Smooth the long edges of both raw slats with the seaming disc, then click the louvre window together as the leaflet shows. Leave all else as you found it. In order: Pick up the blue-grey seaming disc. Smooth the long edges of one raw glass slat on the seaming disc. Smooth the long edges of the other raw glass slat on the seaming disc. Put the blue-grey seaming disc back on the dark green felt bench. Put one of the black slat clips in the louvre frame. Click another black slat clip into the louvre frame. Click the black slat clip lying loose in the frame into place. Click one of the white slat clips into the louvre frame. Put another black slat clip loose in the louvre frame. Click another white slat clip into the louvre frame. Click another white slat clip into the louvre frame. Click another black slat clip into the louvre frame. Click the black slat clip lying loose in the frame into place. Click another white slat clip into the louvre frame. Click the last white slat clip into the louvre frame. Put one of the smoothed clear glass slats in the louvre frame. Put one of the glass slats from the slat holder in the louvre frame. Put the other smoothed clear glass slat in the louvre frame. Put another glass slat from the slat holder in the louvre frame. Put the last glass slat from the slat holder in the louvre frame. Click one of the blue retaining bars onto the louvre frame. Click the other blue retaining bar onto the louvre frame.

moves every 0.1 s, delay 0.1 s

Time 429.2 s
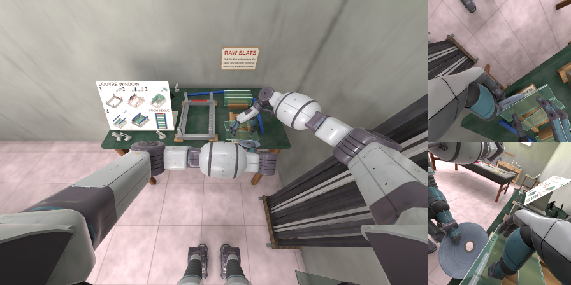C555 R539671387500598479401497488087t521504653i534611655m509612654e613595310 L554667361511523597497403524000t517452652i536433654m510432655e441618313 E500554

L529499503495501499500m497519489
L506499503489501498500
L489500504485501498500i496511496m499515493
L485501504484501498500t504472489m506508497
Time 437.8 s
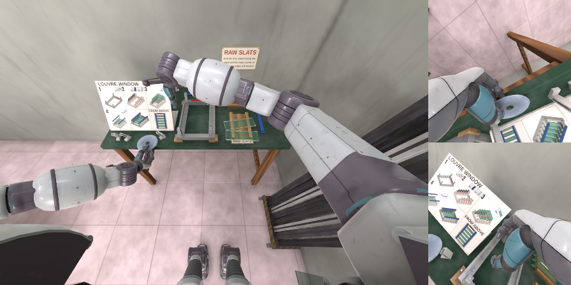C555 R442623400500600499469501595046t522525653i534591655m509591654e558580335 L395681364498505600494400505023t520463653i535420654m509419654e336582249 E500554

Lt501499500i498501500m501502500
L500500493i499504501m501504501
L500499481m500505501
L499499470m500503500
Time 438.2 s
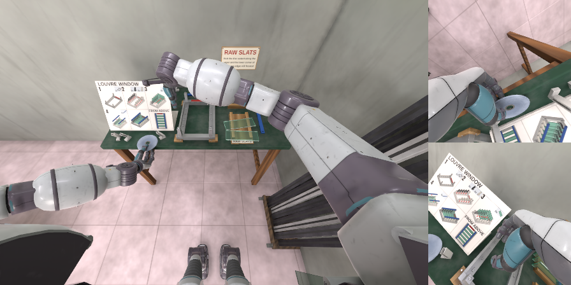C555 R442623400500600499469501595046t522525653i534591655m509591654e558580335 L395681362498505600494400505023t521463653i533419655m509419655e335582247 E500554

L500498467
L500499464
L500500461e493488485
L500501466
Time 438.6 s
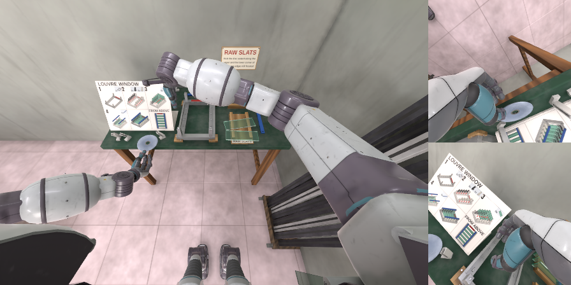C555 R442623400500600499469501595046t522525653i534591655m509591654e558580335 L395681348498505600494400505022t521463653i533421655m509421654e332578241 E500554

L500500482
hold
hold
hold
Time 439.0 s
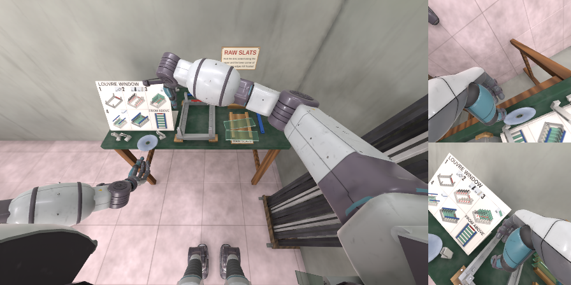C555 R442624401500600499469501595046t522525653i534591655m509591654e558580335 L395681342498505600494400505022t521463653i533421655m509421654e332577239 E500554

hold
hold
L501499500
hold
